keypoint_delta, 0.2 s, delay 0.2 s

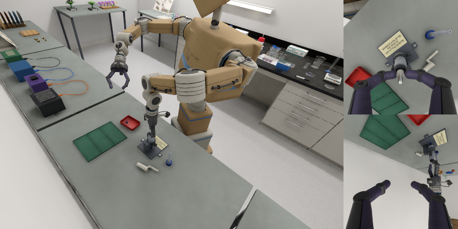R -242 529 758, 4 50 -86, 100 0 5, 46, tips 0 -32 146, 0 31 146. L -42 675 575, 0 100 0, 23 0 -97, 15, tips 0 17 127, 0 -15 128. Base. Camera 808, 6 68 73, 100 -9 0

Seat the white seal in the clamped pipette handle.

R500500500496500500504500500t500500499i500499500 L500487500498501510503500488t500492499i500511496 B500500500
